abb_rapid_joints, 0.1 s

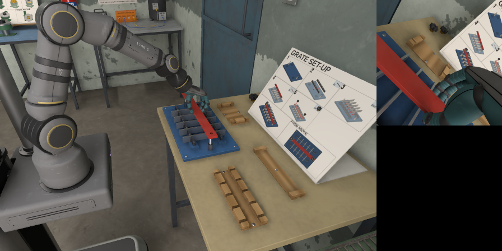R joints -36 15 -16 112 -26 20 44, 508 148 942, 0 0 -100, 100 0 0, 25, tips 12 21 105, 20 58 105, 5 58 105. Torso joints 525. Base. Camera 260 -592 1408, 23 79 -57, 96 -28 -1
MoveAbsJ [-36.2,15.3,-16.2,112.4,-26.1,20.1,43.7], vmax, fine, tool0;
g_MoveTo 24.9;
Set_thumb [12.3,20.5,104.6];
Set_index [19.9,58.0,105.3];
Set_middle [5.0,58.1,105.3];
Set_torso [524.7];
Set_base [0.0,0.0,0.0];

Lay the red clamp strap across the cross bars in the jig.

MoveAbsJ [-36.4,15.2,-16.4,112.4,-26.4,20.2,44.2], vmax, fine, tool0;
g_MoveTo 9.8;
Set_thumb [13.8,38.7,99.5];
Set_index [18.9,48.7,102.5];
Set_middle [4.6,48.8,102.1];
